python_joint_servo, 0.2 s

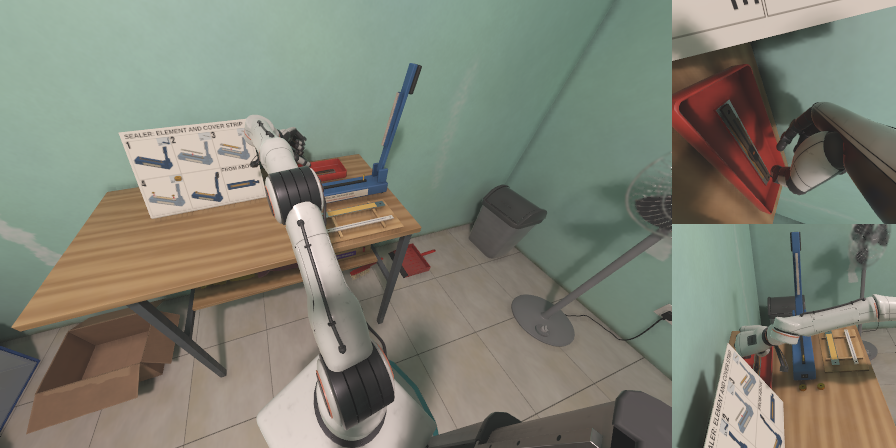R joints 19 46 52 -69 61 -3, 770 -427 81, -30 -64 -71, 91 -42 0, 15, tips 21 42 176, 30 91 178, 8 65 112, -13 51 89, -28 53 80. Torso joints 344. Base. Camera 3 99 566, 53 -49 -69, -68 -73 0
arm.servo_j([0.323, 0.798, 0.915, -1.204, 1.068, -0.058])
arm.gripper.move(0.015)
arm.move_thumb(0.021, 0.042, 0.176)
arm.move_index(0.030, 0.091, 0.178)
arm.move_middle(0.008, 0.065, 0.112)
arm.move_ring(-0.013, 0.051, 0.089)
arm.move_little(-0.028, 0.053, 0.080)
torso.move(0.344)
base.move(0.000, 0.000, 0.000)

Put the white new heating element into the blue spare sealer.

arm.servo_j([0.335, 0.717, 0.947, -1.149, 1.094, -0.114])
arm.gripper.move(0.016)
arm.move_index(0.029, 0.091, 0.178)
arm.move_middle(0.008, 0.067, 0.117)
arm.move_ring(-0.013, 0.049, 0.090)
arm.move_little(-0.027, 0.052, 0.081)
